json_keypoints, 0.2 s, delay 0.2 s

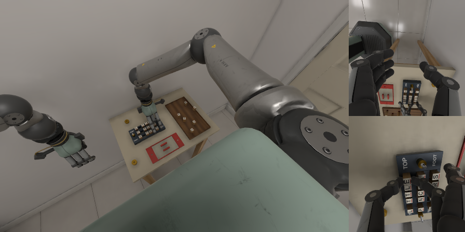R 545 -140 845, -8 0 -100, -100 1 8, 11, tips 0 -14 144, 23 78 145, 0 14 146, -23 89 140. L 472 201 948, 0 0 -100, 100 0 0, 52, tips 0 35 145, 23 -34 147, 0 -34 147, -23 -34 147. Base. Head -31 56. Camera 117 -36 1501, 48 -29 -83, -52 -85 0
{"right": {"points": [554.3, -139.6, 964.5, 559.8, -139.8, 843.7, 529.4, -139.6, 846.1], "thumb": [0.0, -14.3, 144.2], "index": [23.0, 78.0, 145.3], "middle": [0.0, 14.0, 145.7], "ring": [-23.0, 88.9, 140.1]}, "left": {"points": [472.3, 200.6, 1068.2, 507.7, 200.4, 948.0, 435.9, 200.7, 948.3], "thumb": [0.0, 35.4, 145.0], "index": [23.0, -34.1, 146.5], "middle": [0.0, -34.1, 146.5], "ring": [-23.0, -34.1, 146.5]}, "base": [0.0, 0.0, 0.000], "head": [-0.548, 0.972]}

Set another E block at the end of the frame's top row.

{"right": {"points": [554.1, -139.9, 964.9, 559.0, -139.9, 844.2, 530.0, -139.7, 846.5], "thumb": [0.0, -15.3, 144.2], "index": [23.0, 77.9, 145.4], "middle": [0.0, 15.0, 145.7], "ring": [-23.0, 89.1, 140.1]}, "left": {"points": [471.9, 200.2, 1068.4, 507.1, 200.2, 948.2, 435.7, 200.5, 948.5], "thumb": [0.0, 34.7, 145.2], "index": [23.0, -34.2, 146.5], "middle": [0.0, -34.2, 146.5], "ring": [-23.0, -34.2, 146.5]}, "base": [0.0, 0.1, 0.000]}
